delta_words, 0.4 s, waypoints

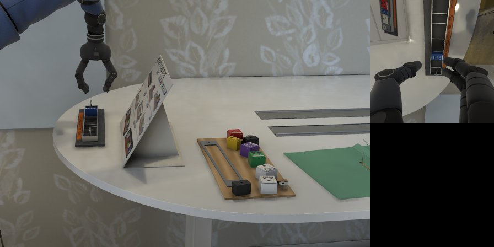R -323 542 1983, -4 100 8, -99 -3 -12, 50, tips 0 -37 176, 15 35 178, -15 36 178. Base. Camera 1728, 1 32 95, 100 -2 0

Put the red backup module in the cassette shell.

R right 89 up 118 near 39 tipaway 19 cw 16 tipright 6 open 2t500499500i500501500m500500500 B500500500
